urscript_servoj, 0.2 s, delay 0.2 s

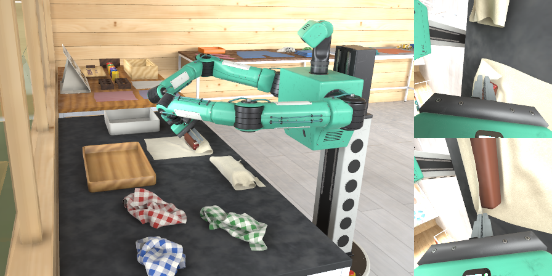R joints 103 39 -113 83 -52 108 -48, 544 -275 57, -65 0 -76, 76 -1 -65, 1. L joints 92 -1 -95 57 129 -107 -28, 549 -85 59, -64 1 -76, 76 -1 -64, 4. Torso joints 494. Base. Camera 1087 1488 649, -32 -89 -33, -94 33 2
servoj([1.8032, 0.6892, -1.9804, 1.4452, -0.9047, 1.8807, -0.8445]) # right
rq_move(252) # right
servoj([1.6002, -0.0243, -1.6642, 1.0027, 2.2507, -1.8642, -0.4916]) # left
rq_move(245) # left
set_torso([0.494])
set_base([0.000, 0.000, 0.0000])

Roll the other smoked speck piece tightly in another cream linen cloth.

servoj([1.7958, 0.6842, -1.9768, 1.4344, -0.9283, 1.8592, -0.8553]) # right
rq_move(204) # right
servoj([1.5984, -0.0316, -1.6696, 0.9857, 2.2252, -1.8533, -0.5059]) # left
rq_move(207) # left
set_base([0.000, 0.000, -0.0003])
